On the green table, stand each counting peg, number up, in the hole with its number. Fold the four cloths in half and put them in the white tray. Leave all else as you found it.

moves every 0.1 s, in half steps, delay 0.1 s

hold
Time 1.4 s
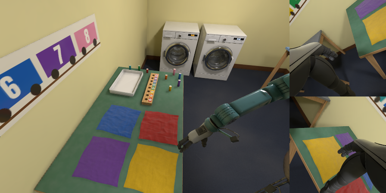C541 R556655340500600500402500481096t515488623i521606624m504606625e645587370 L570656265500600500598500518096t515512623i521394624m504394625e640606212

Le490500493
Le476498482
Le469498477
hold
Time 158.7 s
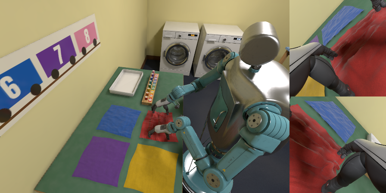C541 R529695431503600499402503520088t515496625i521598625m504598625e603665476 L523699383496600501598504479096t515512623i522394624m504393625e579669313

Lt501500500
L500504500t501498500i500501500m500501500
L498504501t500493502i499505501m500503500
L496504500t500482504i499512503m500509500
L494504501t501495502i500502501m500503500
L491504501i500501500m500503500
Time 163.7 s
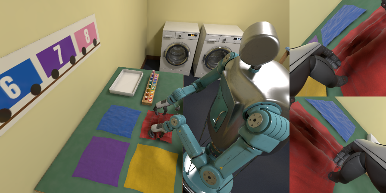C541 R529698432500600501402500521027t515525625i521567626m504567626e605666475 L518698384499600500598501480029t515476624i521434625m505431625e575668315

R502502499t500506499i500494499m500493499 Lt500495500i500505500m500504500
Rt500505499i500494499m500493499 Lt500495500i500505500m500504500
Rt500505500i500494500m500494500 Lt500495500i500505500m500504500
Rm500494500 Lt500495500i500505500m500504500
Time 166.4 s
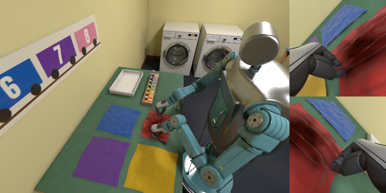C541 R529698431500600501402500521000t515543624i521551626m504547626e605666475 L518698384499600500598501480000t516460625i522447626m504449625e575668315

R500500500501500502500t499451500i503553498m500555500 Lt500550498i500450498m500452501
R501502502t501455496i499542496m500550497 Lt500544497m500462498
Ri498526495m501535494 L498502501i499474495m501473496
R500502500498500501500m501519494 L499500503499500503500
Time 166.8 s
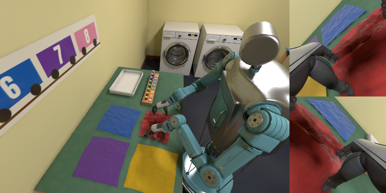C541 R529698432500600501402499521096t515492624i522600626m504606625e605666476 L518698384499600500598501480094t515509624i521401626m504398627e575668316

Rm500504499 Lm500495499
R500498500m500496501 Li500497499
Rm499494502 Lt500501500m500501500
R501498502501500502500m500496501 Lm500501500
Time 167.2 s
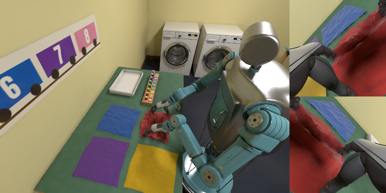C541 R529698431499600500402499521096t515488623i521606624m504609624e606666476 L518698385498600500598502480096t515512623i521395624m504393625e575668316

Rm500498501 L498498501
hold
hold
R502500499 L501500502
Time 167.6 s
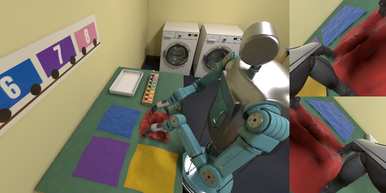C541 R529698432498600501402498521096t515488623i521606624m504607625e606666476 L518698385498600500598502480096t515512623i521394624m504393625e575668316

L501500502501500502500
hold
R500500500499500503500 L500500500
L498500501
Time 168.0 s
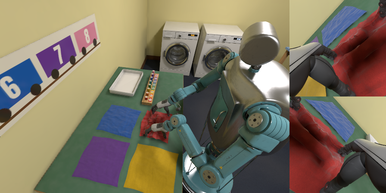C541 R529698431498600501402498521096t515488623i521606624m504607625e606667476 L518698385497600500598503480096t515512623i521394624m504393625e575668316

hold
R500500500
R503500501 L501500502
L499498503
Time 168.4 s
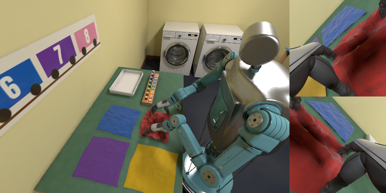C541 R530698432497600500402497521096t515488623i521606624m504607625e607667476 L518698385497600500598503480096t515512623i521394624m504393625e575668316

hold
R500498500501500502500 L500500500501500502500
L500500500
hold
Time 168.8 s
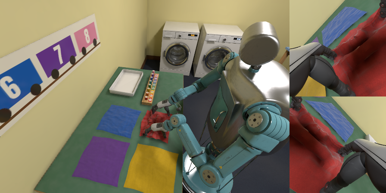C541 R530698432497600501402497521096t515488623i521606624m504607625e607667476 L518698385497600501598503480096t515512623i521394624m504393625e575668316

hold
R500500500 L499500503
L499500503498500501500
R502500499
R502500499499500503500
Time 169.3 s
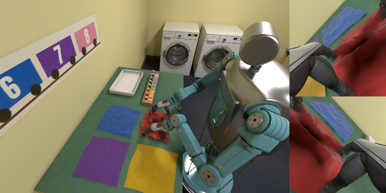C541 R530698432497600501402496521096t515488623i521606624m504607625e607667476 L517698386496600500598504480096t515512623i521394624m504393625e575668317

L500498500
R501500502 L501498502501500502500
hold
hold
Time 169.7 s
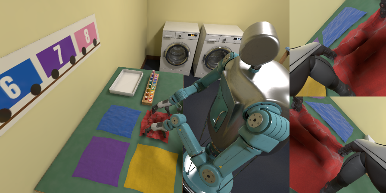C541 R530698432495600501402495521096t515488623i521606624m504607625e608667477 L517697386496600500598504480096t515512623i521394624m504393625e575668317

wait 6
L498500501
hold
hold
hold
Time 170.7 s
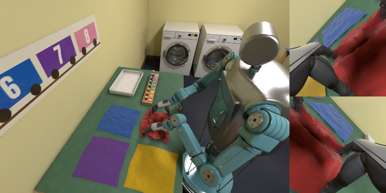C541 R530698432495600501402495521096t515488623i521606624m504607625e608667477 L517697386495600500598505480096t515512623i521394624m504393625e575668317

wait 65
L500502500
R500502500 L500504500
R500504500 L500504500
R500504500 L500504500
R500504500 L500504500
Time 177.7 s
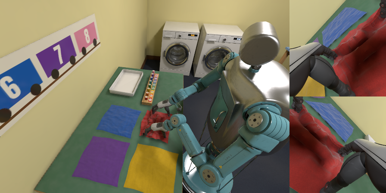C541 R530698432495600501402495521096t515488623i521606624m504607625e608667477 L517698386495600500598505480096t515512623i521394624m504393625e575668317

R500504500 L500504500
R500504500
L500502500
R502504499 L500504500
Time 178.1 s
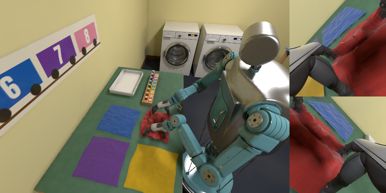C541 R530699432495600501402495521096t515487623i521606624m504607625e608667477 L517699386495600500598505480096t515512623i521394624m504393625e576668317

L500504500
L502504499
R503504498 L503504498
R508504498 L510504497
R512502497 L513502495
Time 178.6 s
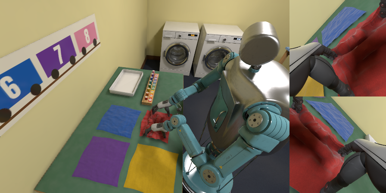C541 R530699431496600500402496521096t515488623i521606624m504607625e608667476 L518699386496600501598504480096t515511623i521394624m504393625e576668317

R517502497 L518504494
R519504496 L519504493t500503499
R519504496 L522506494
R520504498 L524506493t500504499
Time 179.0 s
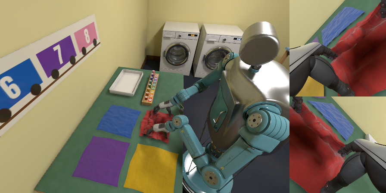C541 R534699431495600500402495521096t515490624i521606624m504607625e611668477 L522699385496600501598504480096t515511623i521394624m504393625e578669315

R520504498t500497498 L522502494t500503499
R521506497 L522504494
R520506495t500496498 L521504492t500503499
R519504496t501496499 L522506494
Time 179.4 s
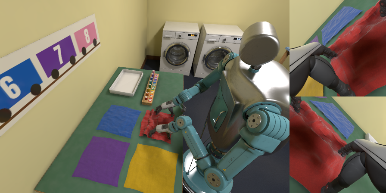C541 R538699430495600500402496521096t515491623i521606624m504607625e613668477 L526699384495600501598505480096t515512623i521394624m504393625e581670313

R520504498t501497500 L522506494
R521504497t501499500 L522504494
R521506497t501500500 L522506494
R520506495 L522506494
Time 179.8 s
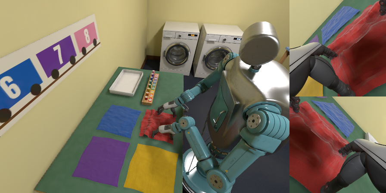C541 R541699429495600500402495521096t516493624i521606624m504607625e615669477 L529699383496600501598504480096t515512623i521394624m504393625e583670312

R519506496 L521506492t500504499
R519506496t500495499 L519506493
R515506498t500496499 L516506495
R511506498t500497499 L511504496
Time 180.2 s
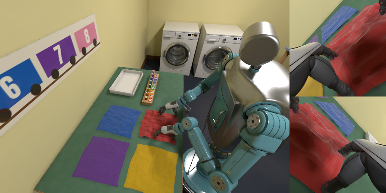C541 R544699429496600500402496521096t516495624i521606624m504607625e617669477 L533699382496600501598504480096t516512623i521394624m504393625e586671310

hold
R504506500t500497500
Lt499503499
hold
Rt500496499
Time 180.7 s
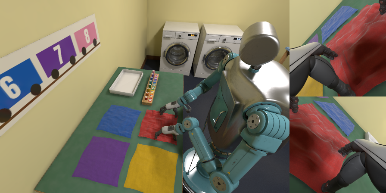C541 R544698429496600500402496521094t516497625i521606624m504607625e618669477 L533699381496600501598504480096t516513623i521394624m504393625e586671310

Lt498503499
hold
hold
Lt498502499
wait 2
Lt498502499
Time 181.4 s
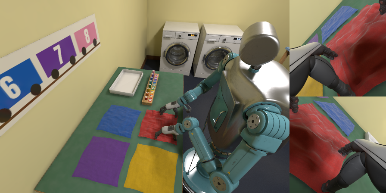C541 R544699429496600500402496521094t516497624i521606624m504607625e618669477 L533699381496600501598504480096t516513623i521394624m504393625e586671310

hold
R503504501 L502502499
R503500501 L502498499
R500492500 L500490500500502500500
R498480501503500501500t500497499 L498480501t498501500
R488478503t499495500 L490478503t500499501
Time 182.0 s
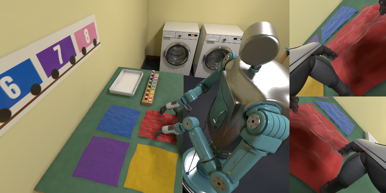C541 R545697429496600501402496521096t516493624i521606624m504607625e618670477 L534698381496600500598504479096t514514622i521394624m504393625e586671310

R475486505t499495500 L478486506t501498501
R466494508 L466494508
R462498510t500499500 L461498509
R459500510 L462498510
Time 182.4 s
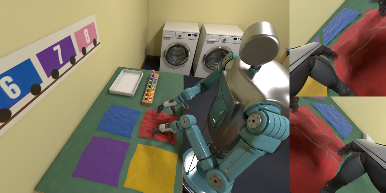C541 R539695430496600502402496521096t515488623i521606624m504607625e614669477 L528695383496600500598504479096t514512623i521394624m504393625e582670312

R461500509 L462498510t501500500
R466502508 L466502508
R472508507 L472510507
R482512506 L480512505
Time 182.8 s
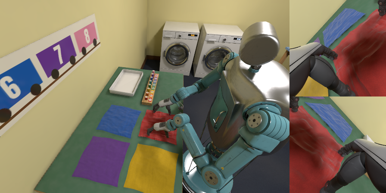C541 R531695432496600502402496521096t515488623i521606624m504607625e609668476 L521695385496600500598504479096t515512623i521394624m504393625e578669316

R492512502 L489510502
R498510501 L498508501
hold
hold
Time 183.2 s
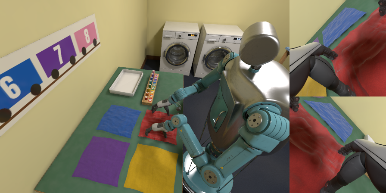C541 R530697432496600502402495521096t515488623i521606624m504607625e608668476 L519697385496600501598504479096t515512623i521394624m504393625e577669317

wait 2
R500502500 L500502500
R500504500 L500504500
R500506500 L500506500
R500506500 L500506500
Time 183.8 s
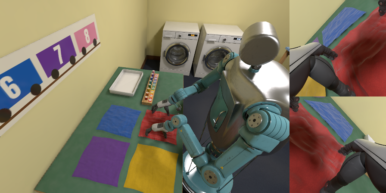C541 R530698432496600502402495521096t515488623i521606624m504607625e608668475 L519698385496600500598504479096t515512623i521394624m504393625e577669316

R500506500
R500506500 L500504500
L500504500
R500504500 L500504500
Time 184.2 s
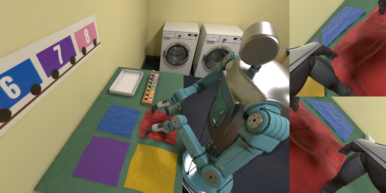C541 R529699432496600501402495521096t515488623i521606624m504607625e609668475 L519699385496600501598504479096t515512623i521394624m504393625e578669316

L500504500
Rt500502500i500495501m500499500 L498504501t500498501i500502501m500502500
R498504501t500506501i500492502m500498500 L496504500t500497501
R497504502t500512503i500489502m500494500 L496504500t500495501i500503501m500504500
R494504501i500491501m500494500 L496504500t500490502m500501500
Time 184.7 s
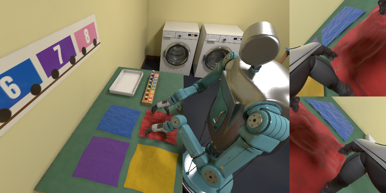C541 R529699432496600501402496520096t515488623i521601625m504606625e609668475 L518699385496600501598504479096t515513623i521396625m504395625e577669317

R492504502t500514504i500493501m500494501 L493504500t500486503i500504501m500501500
R490504503i500496500m500497500 L491504501t500481504i500508502m500504501
R490504503t501515503i500496500m500497500 L491504501t500482503
R492504502 L491504501
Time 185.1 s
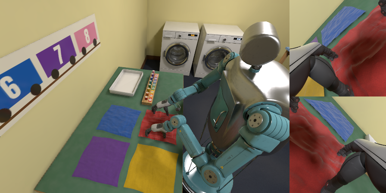C541 R529699433497600501402496520089t515491624i521591627m504599626e608667475 L518699386497600501598503479095t515509624i521401626m504397626e577669317

R492504502t501514502i500498500m500498500 L490504499t501486502m500502500
R490504503t501513502i500498500m500498500 L490504499t501488501i500501500
R490504503i500498500m500498500 L491504501t501489501i500501500
R492504502t500511501i500498500m500498500 L489504502t501489501m500501500
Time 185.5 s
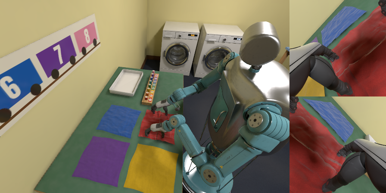C541 R528698433497600501402496520080t515498625i521588626m504596625e607667475 L517699386497600500598503479084t515502625i521405627m504401626e576669318

R492504502i500498500m500498500 L489504502t501490501i500502501m500502500
R492504502 L491504501t501490501
R492504502t501510500i500498500m500498500 L491504501i500502500
R490504503 L491504501
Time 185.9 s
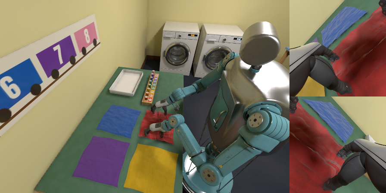C541 R527698433497600501402496520074t515501626i521586626m504594625e606667475 L516699386497600500598503479080t515499625i521406628m504402626e575669318

Rm500498500
R494504501t501510500i500498499m500498500
Ri500497499m500497500 L496504500t500491500m500501500
Rt500510500i500497500m500497500
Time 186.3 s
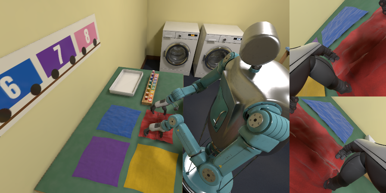C541 R526698433496600501402496520068t515504625i521583626m504592625e606667475 L515699386497600500598503479077t515498626i521408627m504403626e575668318

Rt501511500i500496500m500496500
Rt500509500 Lt501492500i500502500m500502500
Rt500507500i500499500m500497500
Rt500505500 Lt501492500
Lt501492500i500501500m500502500
R498504501500500500500t501507499i500498499m500498499 Li500502499
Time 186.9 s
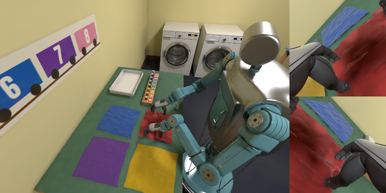C541 R526698433496600501402496520061t515507625i521580626m504587625e606667475 L515699386496600500598504479071t515494625i521410627m504405626e575668318

R498502501499500498500t501512499i500495499m500497499 L497502499499500498500t501492499m500502499
R496502500500500496500t501512499i500495499m500496500 L497500499500500496500t501492499i500502499m500502499
R496500500500500496500t500510499i500495499m500495500 L496498500500500496500t500492499i500504499m500504499
R498498501t500505499i500496500m500495500 Lt500492499i500506499m500507500
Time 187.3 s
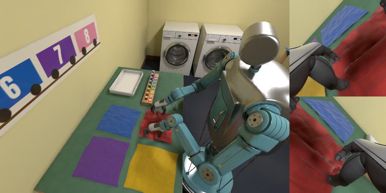C541 R525698433499600501402499520044t516519624i521574625m505582625e605667474 L514699386499600500598501479059t516485624i521414626m504408625e574668319

R501498502499500498500t499494500i501506500m500498500 Lt500492499i500507499m500508500
Rt500499501i501501501m500499501 Li500505500m500507500
R500500500t500503501i500497501m500496501 Lt499501501m500503500
Rt500504500i500496500 Lt499500501i501505500m500505500
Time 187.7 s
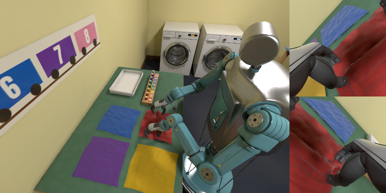C541 R525698433500600500402500520043t515519625i521575625m505579626e604666474 L514698386499600500598501479045t516478624i521420626m505417625e574668319

Rt500505500i500495500m500495500 Li501505500m500505500
Rt500505500i500495500m500494500 L500500500499500498500t500497500i500505500
Rt500504500m500494500 Lt500496500i500505500m500505500
Rt500504500i500495500m500494500 Li500505500m500505500
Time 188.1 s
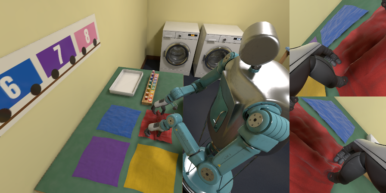C541 R525698433500600500402500520031t515524624i521568625m505572626e604666474 L514698386500600500598500479038t515477624i521427626m505422625e574668319

Rt500504500i500495500m500494500 Lt500496500i500506500m500505500
Rt500504500i500495500m499494500 Lt500496500i500506500m500505500
Rt500504500i500495500m499494500 Lt500496500i500506500m500505500
Rt500505500i500494500m500494500 Lt500496500i500506500m500505500
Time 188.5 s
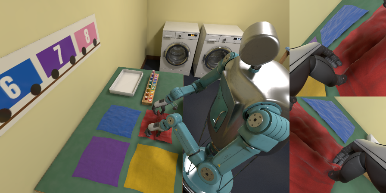C541 R525698433500600500402500520021t516528625i521563626m504565626e604666474 L514698386500600500598500479028t515473625i521433626m505428625e574668319

Ri500494500m500494500 Lt500496500i500506500m499505500
Rt499505500i500494500m500494500 Lt500496500i500506500m499505500
Rt499505500i500494500m500494500 Lt500496500i500506500m500505500
Rt500505500i500494500m500494500 Lt500495500i500506500m500505500
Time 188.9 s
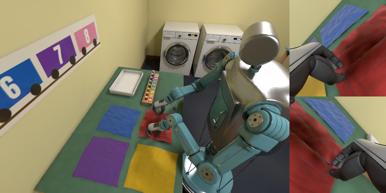C541 R525698433500600500402500520009t515533625i521556626m504558626e604666474 L514698386500600500598500479017t515469625i521440626m504434625e574668319

Rt500505499i500494499m500494499 Lt500495500i500506500m500505500
Rt500505500i500493499m500493500 Lt500495500i500507500m500505500
Rt500505500m500494500 Lt500495500i500507499m500505500
Rt500506500m500494500 Lt500495500i500507498m500505500
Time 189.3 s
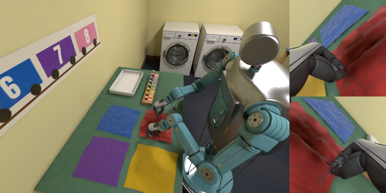C541 R525698433500600500402500520000t515536625i522551626m504551627e604666474 L514698386500600500598500479003t516462625i521449626m504441625e574668319

Rt500506498m500496498 Lt499495500m500505500
Rt501511496i499493497m501494497 Lt500493500m500505500
Rt501516494i498489496m501493496 Lt500493499m500505500
Rt501517495 Lt500492499m500505500
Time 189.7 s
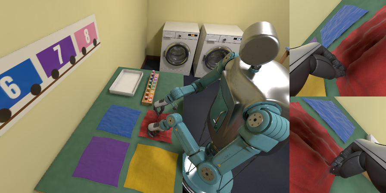C541 R525698433500600500402500520000t516537625i522550626m504549626e604666474 L514698386500600500598500479000t515460626i522450625m504446625e574668319

Lm500505500
Lt501495498i499503499m500502499
Rt501517494 Lt501491497i499506498m500503499
Lt501486495i498510496m501504498
